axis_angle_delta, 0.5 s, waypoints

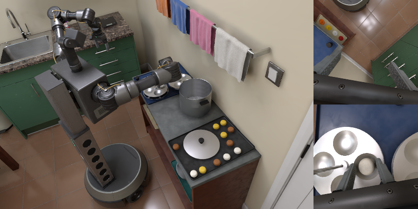R 585 -77 56, 5 42 -91, 99 -13 0, 46. L 412 372 308, 0 0 -100, -16 99 0, 110. Base. Camera -286 -1155 1184, 43 58 -69, 72 -68 -12

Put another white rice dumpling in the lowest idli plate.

right position: -1.5 -9.6 11.9; rotation: 0.00 -0.01 -1.00 21.1
left position: 0.0 0.0 0.0
base: 0.0 0.0 0.0
